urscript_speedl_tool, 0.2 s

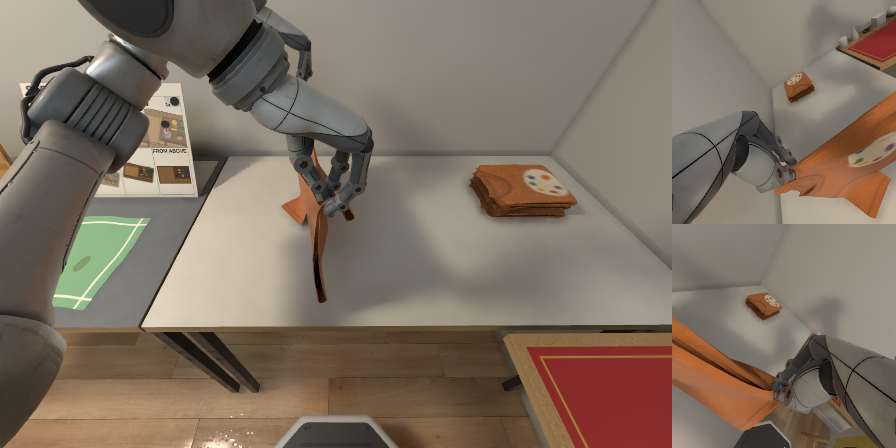R -11 210 252, -3 100 -1, 98 3 21, 0, tips 18 45 134, 26 55 136, 3 52 134, -11 49 131. L -93 212 619, -2 100 -1, -98 -2 -21, 0, tips 17 -39 135, 26 -54 136, 2 -53 135, -11 -50 131. Base. Head 0 46. Camera 500, 0 72 69, 100 0 0

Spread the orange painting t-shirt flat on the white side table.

speedl(in_tool([-0.032, 0.116, -0.090, 0.09, -0.02, -0.65]), a=5) # right
rq_move(255) # right
set_thumb([0.000, 0.000, 0.000]) # right
set_index([0.000, 0.000, 0.000]) # right
set_middle([0.000, 0.000, 0.000]) # right
set_ring([0.000, 0.000, 0.000]) # right
speedl(in_tool([0.048, 0.121, -0.086, -0.08, 0.02, -0.65]), a=5) # left
rq_move(255) # left
set_thumb([0.000, 0.000, 0.000]) # left
set_index([0.000, 0.000, 0.000]) # left
set_middle([0.000, 0.000, 0.000]) # left
set_ring([0.000, 0.000, 0.000]) # left
set_base([0.000, 0.000, 0.00])
set_head([0.00, 0.00])
